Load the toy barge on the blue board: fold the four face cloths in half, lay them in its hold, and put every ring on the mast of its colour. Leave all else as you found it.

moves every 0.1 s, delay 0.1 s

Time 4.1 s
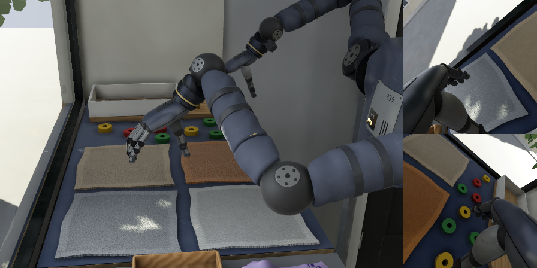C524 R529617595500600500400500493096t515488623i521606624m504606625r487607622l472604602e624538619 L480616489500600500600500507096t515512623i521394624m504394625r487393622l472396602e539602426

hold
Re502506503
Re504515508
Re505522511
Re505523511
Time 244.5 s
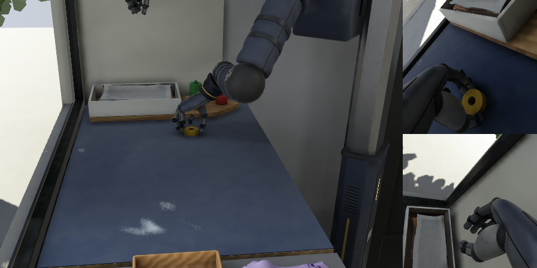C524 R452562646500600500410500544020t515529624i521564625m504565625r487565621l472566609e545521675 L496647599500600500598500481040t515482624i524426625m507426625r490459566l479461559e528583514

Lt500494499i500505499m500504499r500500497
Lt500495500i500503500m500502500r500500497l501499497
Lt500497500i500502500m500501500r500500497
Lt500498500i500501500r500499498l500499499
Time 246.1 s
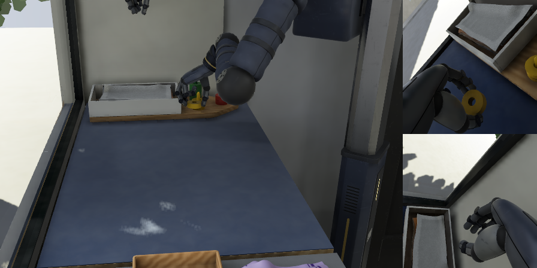C524 R452562646500600500410500544020t515529624i521564625m504565625r487565621l472566609e545521675 L498628612500600500598500482041t514483625i524428626m506427625r490459564l479460558e523588526

L504490532500499499500t501498500
L504492533
L504495533500499500500
L503498534
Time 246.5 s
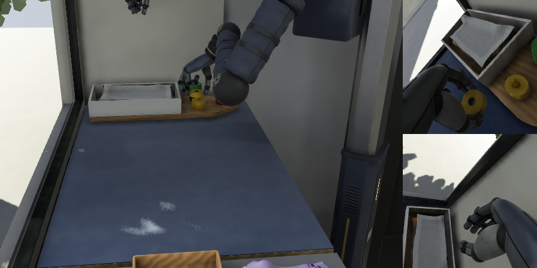C524 R452562646500600500410500544020t515529624i521564625m504565625r487565621l472566609e545521675 L500624625501600500599499484040t515483625i524428626m506427625r490459564l479460558e522595543

L502500532500499500500t500499500e497505534
L501501528
L500500523501499500500
L500501517
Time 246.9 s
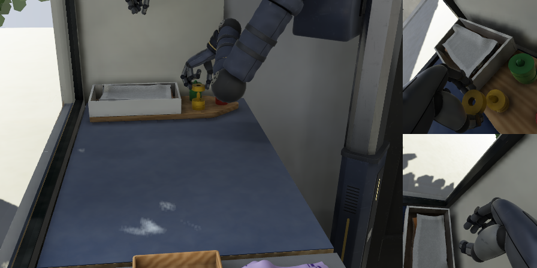C524 R452562646500600500410500544020t515529624i521564625m504565625r487565621l472566609e545521675 L501623639500600499599499485040t515483625i524428626m506427625r490459564l479460558e521598557

L500501510r500500501
hold
hold
hold
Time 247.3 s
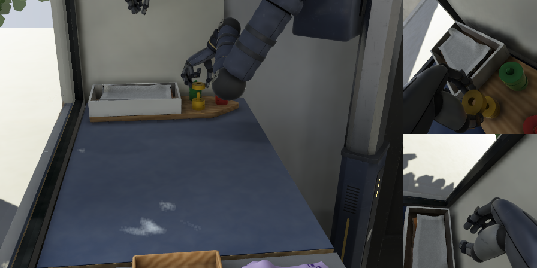C524 R452562646500600500410500544020t515529624i521564625m504565625r487565621l472566609e545521675 L501624644501600500599499486040t515483625i524428626m506427625r490459565l479460558e522598562

hold
L500504500
L499509500
L500509499
L500507499
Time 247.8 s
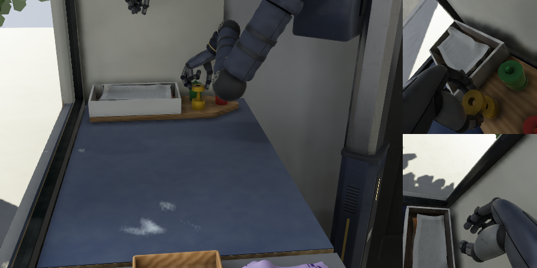C524 R452562646500600500410500544020t515529624i521564625m504565625r487565621l472566609e545521675 L501626644501600500599499486040t515483625i524428626m506427625r490459565l479460558e522598562

L500506500
L500507500
L501508500
L501507500
